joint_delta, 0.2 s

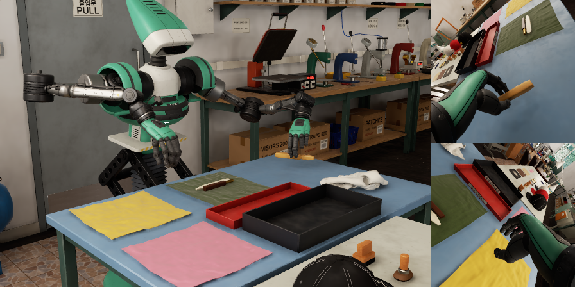R joints 54 100 -46 128 80 -52 27, 440 -336 147, 0 1 -100, 98 17 0, 40, tips 15 20 124, 21 74 126, 4 74 126, -12 75 122, -27 77 109. L joints 45 48 -25 90 84 -84 -50, 530 257 65, 0 0 -100, -35 94 0, 15, tips 15 -32 125, 24 -61 125, 6 -62 125, -10 -43 56, -22 -41 51. Torso joints 229. Base. Camera 1519 -1347 555, -64 73 -23, 76 65 -1

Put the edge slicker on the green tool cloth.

R500500500500500500500501t500500500i500500500m500500500r500500500l500500500 L469512484615442563679485t502484495i499509497m500507497r500500500l501501501
